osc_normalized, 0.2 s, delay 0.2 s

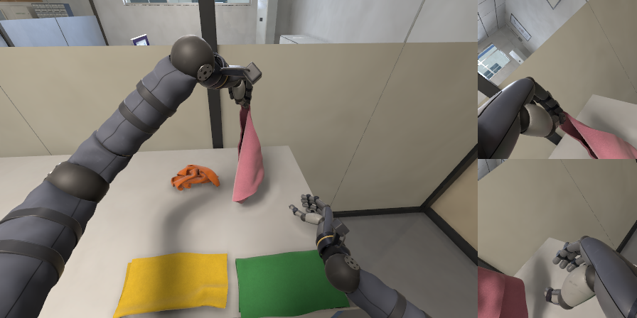R 532 -191 951, 77 59 -24, 61 -79 -1, 42, tips 15 19 124, 21 75 125, 4 75 125, -12 76 122, -27 77 110. L 646 -18 1232, 35 -19 -92, -81 44 -40, 0, tips 17 -44 123, 16 -57 125, 4 -54 123, -12 -51 122, -28 -53 110. Base. Head 0 38. Camera 136 0 1437, 79 0 -62, 0 -100 0

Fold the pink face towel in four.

[0.010, -0.019, -0.001, 0.000, 0.000, 0.056, 0.12, 0.000, 0.000, 0.000, 0.000, 0.000, 0.000, 0.000, 0.000, 0.000, 0.000, 0.000, 0.000, 0.000, 0.000, 0.000, -0.007, 0.008, 0.004, 0.001, 0.011, -0.134, 1.00, 0.000, 0.000, 0.000, 0.000, 0.000, 0.000, 0.000, 0.000, 0.000, 0.000, 0.000, 0.000, 0.000, 0.000, 0.000, 0.000, 0.000, 0.000, 0.000, 0.000]
